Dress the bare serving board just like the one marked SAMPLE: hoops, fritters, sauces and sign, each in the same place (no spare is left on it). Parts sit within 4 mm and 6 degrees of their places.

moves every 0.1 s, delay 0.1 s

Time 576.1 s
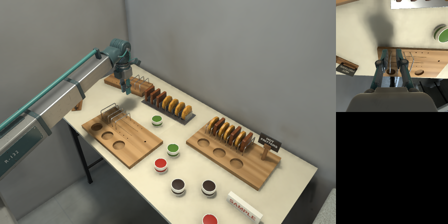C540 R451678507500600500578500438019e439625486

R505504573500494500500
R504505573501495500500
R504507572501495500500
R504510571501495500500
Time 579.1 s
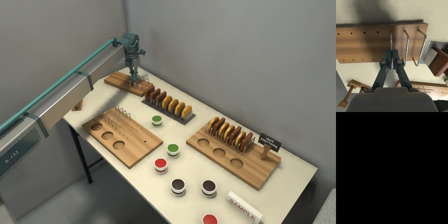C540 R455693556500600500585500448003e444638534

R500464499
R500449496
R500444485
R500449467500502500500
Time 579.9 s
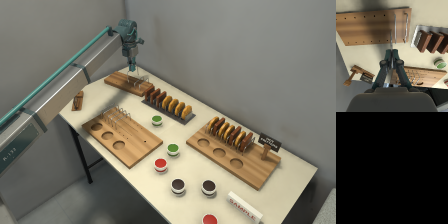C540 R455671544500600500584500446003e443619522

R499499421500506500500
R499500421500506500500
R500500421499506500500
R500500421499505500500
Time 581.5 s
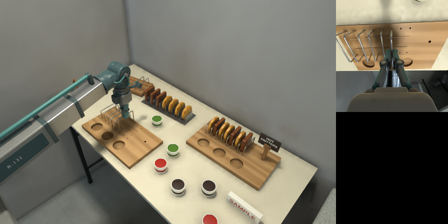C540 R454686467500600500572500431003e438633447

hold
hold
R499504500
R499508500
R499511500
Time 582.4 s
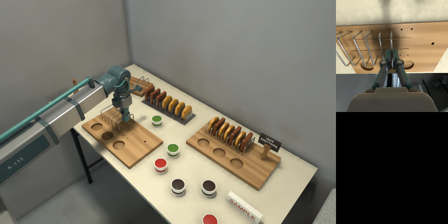C540 R454691467500600500572500431003e438637447

R500506500
hold
hold
hold
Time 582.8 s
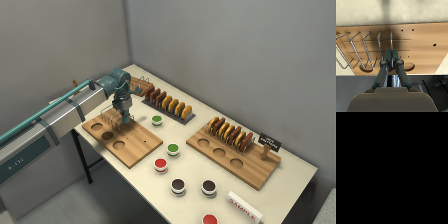C540 R454693467500600500572500431003e438638447

R500501500500500500513
hold
hold
hold
hold
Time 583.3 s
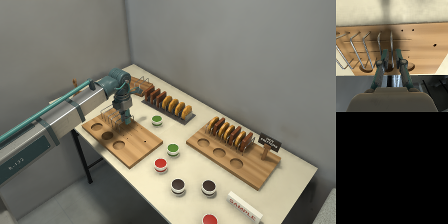C540 R454693467500600500572500431019e438639447

hold
R500492500
R500480500
R501468505
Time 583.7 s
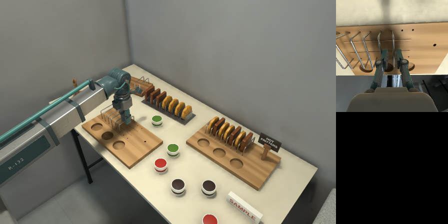C540 R454692467500600500572500431019e438638447

R502461515500499500500
R503465531500498500500
R504477548500497500500
R505489561500496500500
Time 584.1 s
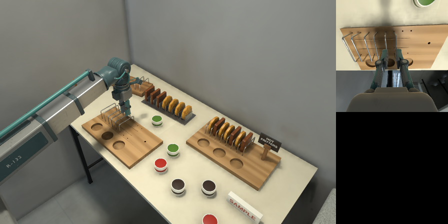C540 R454682472500600500573500432019e439630450

R506498568500495500500
R507502572500494500500
R507503572500494500500
R507503573500494500500
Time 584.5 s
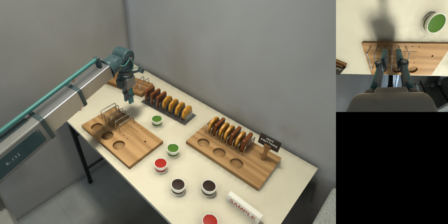C540 R456680492500600500577499436019e442627469

R506503572501495500500
R506502572501495500500
R506503572501495500500
R507503572500495500500
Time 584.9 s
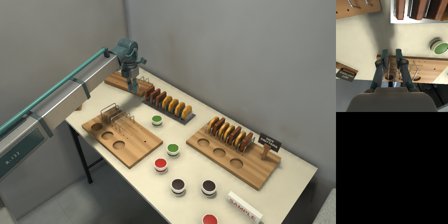C540 R458681514500600500580500440019e445628490

R506503573500494500500
R506504572500494500500
R506504572501495500500
R506508564501495500500
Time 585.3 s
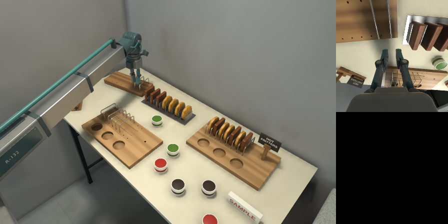C540 R461682536500600499584499445019e448628512

R505513551
R503514533
R501511518
hold
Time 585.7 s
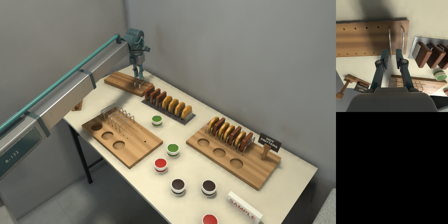C540 R462686551500600500585500448019e450631528

hold
hold
hold
R500506500
R500513499
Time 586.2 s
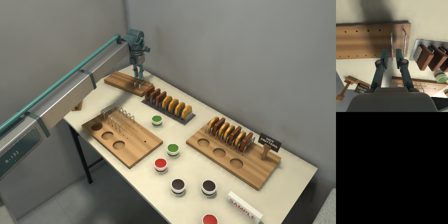C540 R462687552500600500585500448019e450632530

R500517499
R500518499
R500513500
R500509500
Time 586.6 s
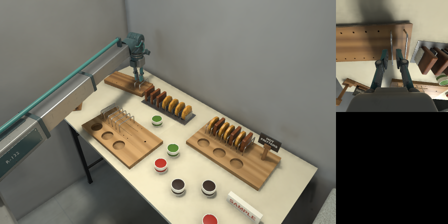C540 R462691552500600500585500448019e450636530

hold
hold
R500501500500500500481
hold
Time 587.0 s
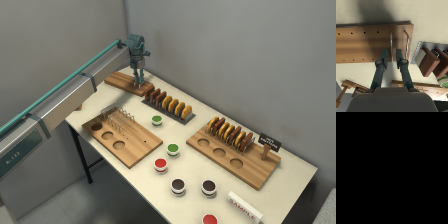C540 R462693552500600500585500448019e450638530

hold
hold
hold
hold
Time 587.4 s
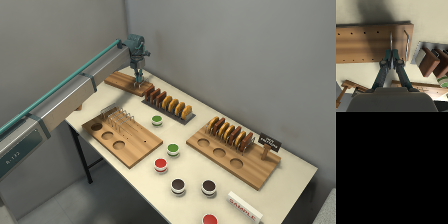C540 R462693552500600500585500448003e450638530

R500498500
R500487500
R500473500
R500455497
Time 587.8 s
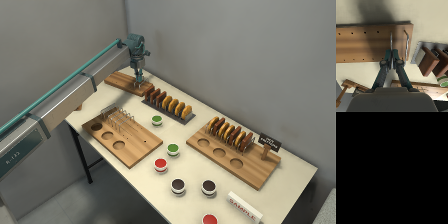C540 R462692552500600500585500448003e450637530

R500444492
R499445476500501500500
R499454458500503500500
R498471440499504500500
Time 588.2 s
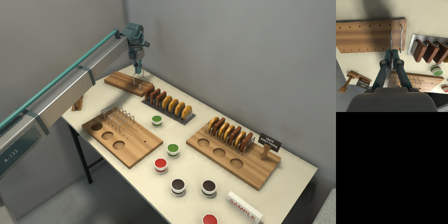C540 R462676549500600500585500448003e450624528

R498484429500505500500
R498494423499505501500
R498499421500506501500
R498500421500506500500
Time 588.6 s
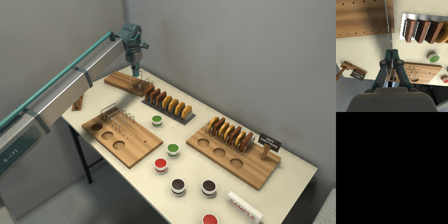C540 R461671528500600500583500444003e449618509

R498500420500506500500
R497500421499506500500
R497500420499506500500
R497500421499505500500
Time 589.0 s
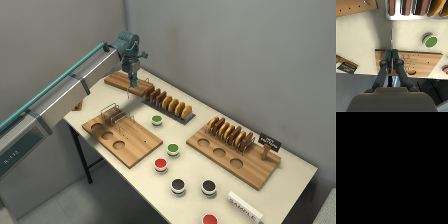C540 R460671503500600501579500438003e447618485

R498500420500505500500
R498501421500505500500
R498505422500506500500
R498521433499505500500
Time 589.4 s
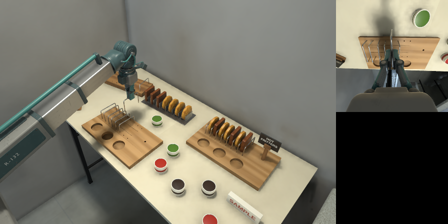C540 R460671479500600501575501434003e445619462

R498538446499504500500
R499548465
R499546481
R499532492
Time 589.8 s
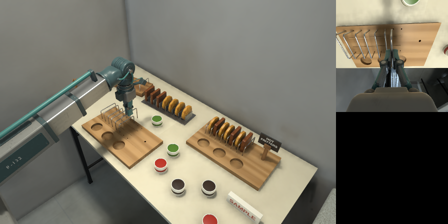C540 R459681463500600500572500431003e443627445

R500518497
hold
hold
hold
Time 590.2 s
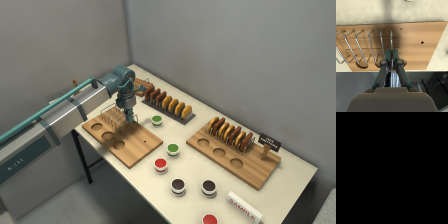C540 R459687462500600500572500431003e443634443

hold
R500503500
R499507499
R499510499
R499511499
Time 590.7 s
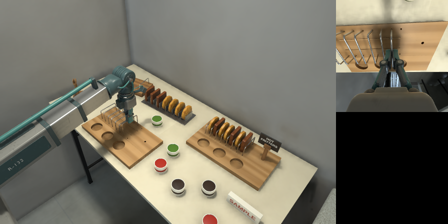C540 R459689462500600500572500431003e443634443

R500512500
R500512500
R500510500
hold
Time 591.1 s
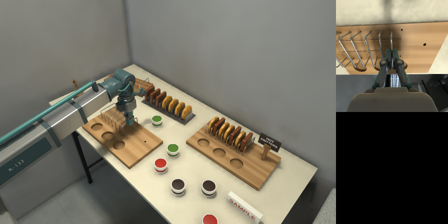C540 R459692462500600500572500431003e442637443

hold
hold
R500501500500500500513
hold
hold
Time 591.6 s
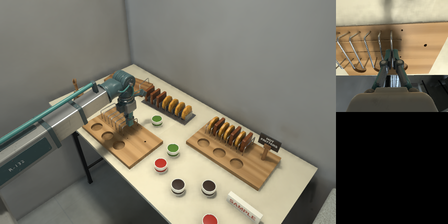C540 R459693462500600500572500431003e442638443

hold
hold
hold
R500498500
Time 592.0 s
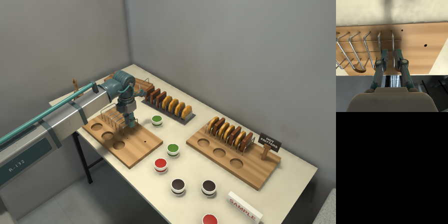C540 R459693462500600500572500431019e442639443

R500487500
R500474502
R502465512
R503463524500498500500
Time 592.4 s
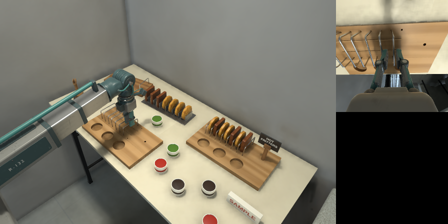C540 R459690462500600500572500431019e442636443

R505472542500497500500
R507482556500496500500
R507492566500495500500
R508498570500495500500
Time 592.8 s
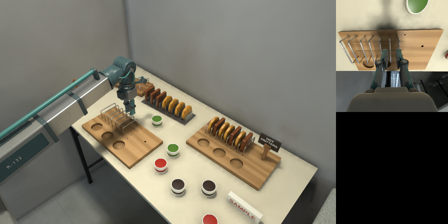C540 R460681471500600500574500433019e444628452

R508501572500495500500
R508502572500495500500
R508503572500495500500
R508503572500494500500
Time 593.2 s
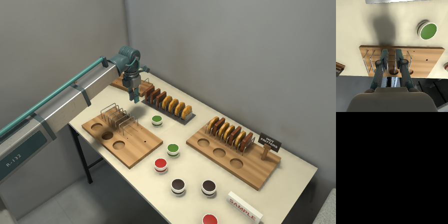C540 R463680493500600500577500437019e448627473

R508503572500494500500
R508502572501494500500
R509503572501495500500
R508503572501495500500
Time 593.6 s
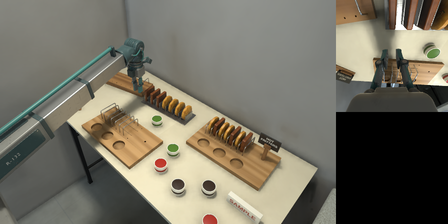C540 R465681515500600499581499441019e452628494

R508506572500495500500
R508508569500495500500
R506512558500496500500
R505514543501497500500
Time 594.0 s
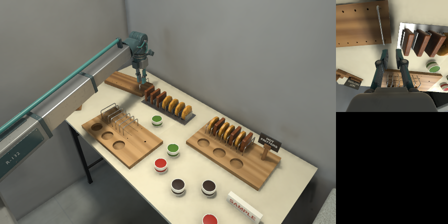C540 R468683536500600500584500446019e455629515

R503512526501498500500
hold
hold
hold
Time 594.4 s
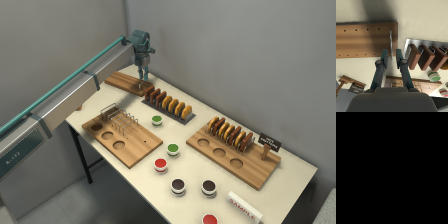C540 R469686547500600500585500448019e457632526

hold
R500507500
R500513500
R500518499
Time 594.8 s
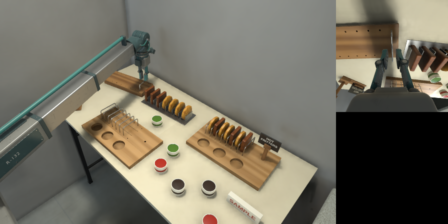C540 R469687548500600500586500448019e457632526

R500517500
R500513500
R500509500
hold
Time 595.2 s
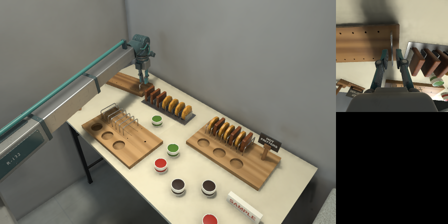C540 R469692548500600500586500448019e457637526

hold
hold
R500500500500500500481
hold
hold
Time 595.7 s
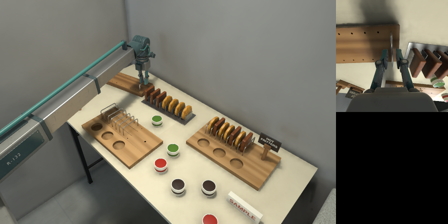C540 R469693548500600500586500448019e457638526

hold
hold
hold
R500494500
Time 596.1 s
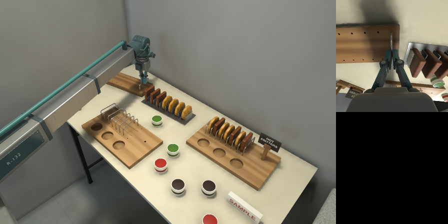C540 R469693548500600500586500448003e457638526

R500482500
R500467499
R500453498
R500445491
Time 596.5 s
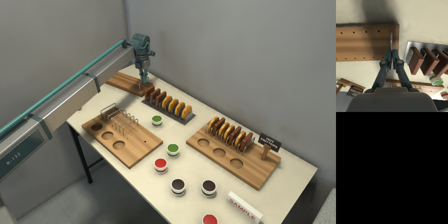C540 R469689548500600500586500448003e457634526

R499443479499501500500
R498452462500503500500
R497469446500504500500
R497485434500505500500
